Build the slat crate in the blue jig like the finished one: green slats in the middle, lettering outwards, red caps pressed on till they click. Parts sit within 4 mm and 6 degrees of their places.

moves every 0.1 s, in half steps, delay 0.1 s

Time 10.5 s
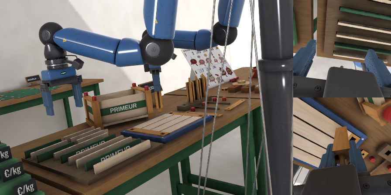C511 R506562611500600501492499600027e576508573 L434550504500600500569500573094e509510486

R436504418499454501500
R434504419500452500500
R434502419500452500500
R437504422499456501500
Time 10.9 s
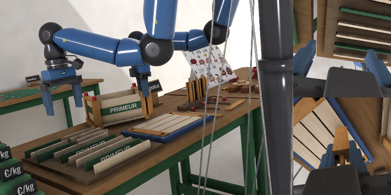C511 R489563590501600501452500588027e565504569 L434550504500600500569500573094e509510486

R442504428499458501500
R456502445500468500500
R471500464500480500500
R486500483499490501500
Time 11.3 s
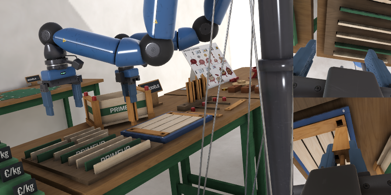C511 R478564576501600501430500571027e556501566 L434550504500600500569500573094e509510486

hold
R501498501
R500498500500500500500
hold
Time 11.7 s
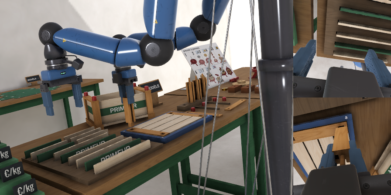C511 R477564575500600500428500569027e556500566 L434550504500600500569500573094e509510486

R501504499
R503508500500498500500
R503510500
R503510500500498500500
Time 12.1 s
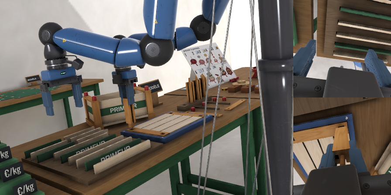C511 R477566575501600500427500568027e556501566 L434550504500600500569500573094e509510486

R501510499
R500510500
R500510500
R500512500
